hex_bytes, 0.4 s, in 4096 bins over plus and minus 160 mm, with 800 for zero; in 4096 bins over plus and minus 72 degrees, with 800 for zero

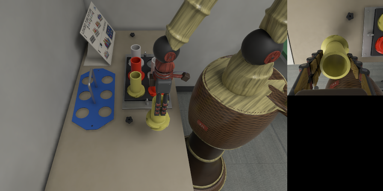R 71 629 470, -1 100 -2, -2 2 100, 64. Base. Camera 895, 1 77 64, 100 -1 0

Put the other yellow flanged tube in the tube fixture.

7D4C986EC800800800949800800800
